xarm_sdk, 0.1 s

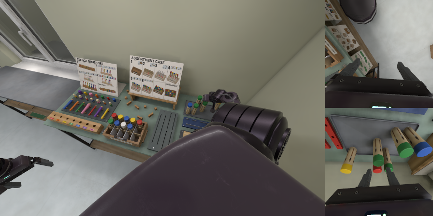R 306 -678 961, 40 -40 -83, 72 69 1, 42. L 510 342 1068, 0 0 -100, 0 100 0, 110. Base. Head -41 54. Camera 109 -48 1632, 44 -38 -81, -65 -76 0
right.set_servo_cartesian([305.7, -678.3, 960.6, 179.4, 34.4, 133.6])
right.set_gripper_position(327)
left.set_servo_cartesian([509.7, 342.1, 1067.6, -179.9, -0.1, -180.0])
left.set_gripper_position(850)
base.move(0.0, 0.0, 0.0)
head.move(-40.7, 54.3)

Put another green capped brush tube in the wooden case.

right.set_servo_cartesian([305.9, -676.7, 954.7, 180.1, 34.4, 133.9])
left.set_servo_cartesian([509.6, 342.0, 1067.7, -179.9, -0.1, -180.0])
base.move(-0.1, -0.1, 0.0)
